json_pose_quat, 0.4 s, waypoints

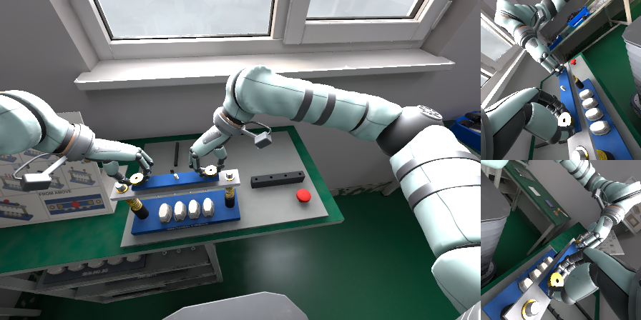R 423 5 204, -3 -3 -100, -9 100 -2, 19, tips 12 23 104, 20 53 105, 6 55 105. L 424 168 204, -4 0 -100, -37 93 2, 19, tips 14 -22 104, 20 -53 105, 5 -54 105. Base. Head -9 41. Camera 149 -12 551, 64 -12 -76, -16 -99 2
{"right": {"position": [0.423, 0.005, 0.204], "rotation": [0.017, 0.045, -0.999, 0.013], "gripper": 0.019, "thumb": [0.012, 0.023, 0.104], "index": [0.020, 0.053, 0.105], "middle": [0.006, 0.055, 0.105]}, "left": {"position": [0.424, 0.168, 0.204], "rotation": [0.019, 0.186, -0.982, -0.004], "gripper": 0.019, "thumb": [0.014, -0.022, 0.104], "index": [0.020, -0.053, 0.105], "middle": [0.005, -0.054, 0.105]}, "base": [0.000, 0.000, 0.000], "head": [-0.161, 0.715]}

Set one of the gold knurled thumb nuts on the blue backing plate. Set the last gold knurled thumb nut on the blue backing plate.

{"right": {"position": [0.424, 0.004, 0.203], "rotation": [0.020, -0.412, -0.911, 0.007], "gripper": 0.004, "thumb": [0.015, 0.036, 0.100], "index": [0.019, 0.046, 0.103], "middle": [0.005, 0.047, 0.102]}, "left": {"position": [0.423, 0.167, 0.202], "rotation": [0.018, -0.246, -0.969, -0.011], "gripper": 0.004, "thumb": [0.014, -0.036, 0.101], "index": [0.019, -0.045, 0.103], "middle": [0.005, -0.048, 0.103]}}
